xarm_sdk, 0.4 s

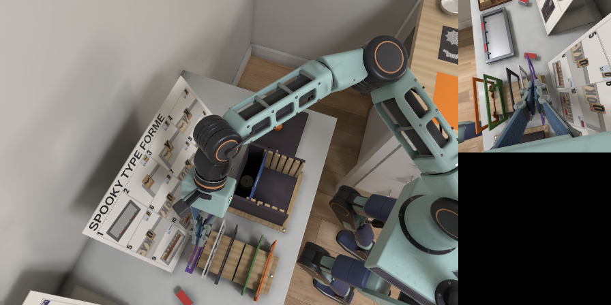R 471 360 160, -12 48 -87, 97 24 0, 2. Base. Camera 343 408 892, 24 -32 -91, -82 -58 -1
arm.set_servo_cartesian([470.5, 360.3, 160.1, -179.8, -29.5, 103.5])
arm.set_gripper_position(10)
base.move(0.0, 0.0, 0.0)

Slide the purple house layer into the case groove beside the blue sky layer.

arm.set_servo_cartesian([467.1, 348.6, 248.4, -179.7, -29.4, 103.5])
arm.set_gripper_position(0)
base.move(-0.2, 0.0, 0.0)
